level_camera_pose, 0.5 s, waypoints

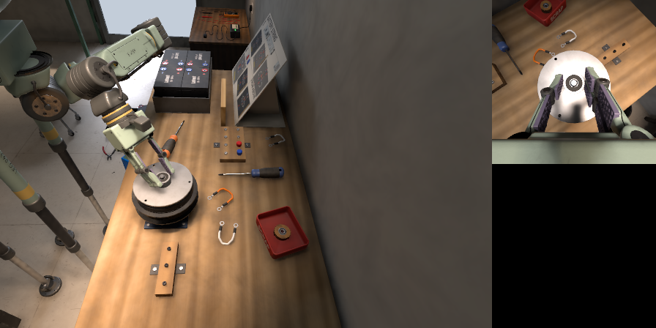R -173 497 421, 50 81 -32, -54 0 -84, 37. Camera 636, 5 73 68, 100 -7 0
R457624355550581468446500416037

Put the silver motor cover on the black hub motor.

R457626355550581469447500415028
